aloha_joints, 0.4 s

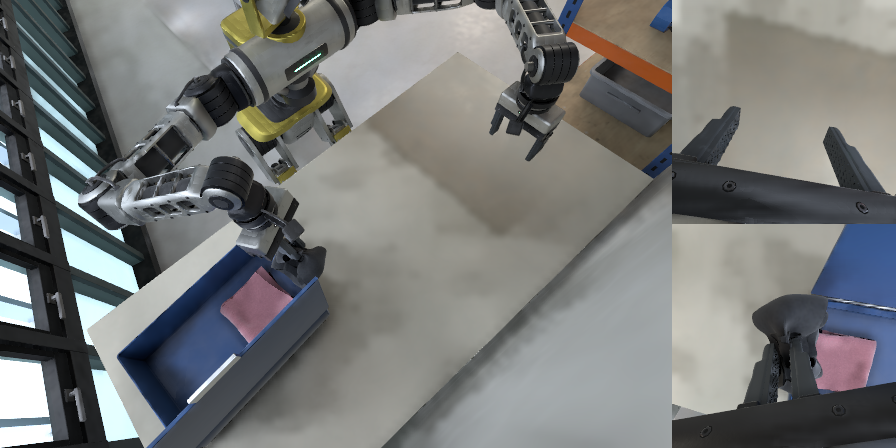R joints 112 66 -84 106 -78 96 14, 437 -287 243, 26 14 -96, 48 -88 0, 13. L joints 107 36 -97 73 -77 97 -52, 530 220 181, -1 0 -100, -100 -1 1, 85. Torso joints 323. Base. Camera 724 -338 883, -39 19 -90, 63 77 -11
[1.869, 0.620, -1.685, 1.275, -1.350, 1.702, -0.909, 0.78, 1.948, 1.150, -1.464, 1.852, -1.361, 1.668, 0.245, 0.11, 0.323, 0.000, 0.000, 0.000]

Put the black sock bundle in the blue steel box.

[1.869, 0.620, -1.685, 1.274, -1.351, 1.702, -0.909, 0.78, 1.899, 1.346, -1.451, 1.708, -1.443, 1.722, 0.041, 0.07, 0.323, 0.000, 0.000, 0.000]
